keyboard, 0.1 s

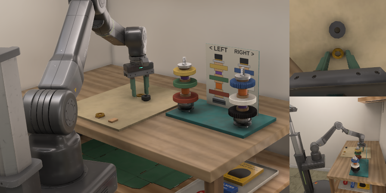R -54 593 1816, 0 100 0, -91 0 -41, 43. Base. Camera 617, -2 32 95, 100 6 0

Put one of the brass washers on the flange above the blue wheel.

> x20
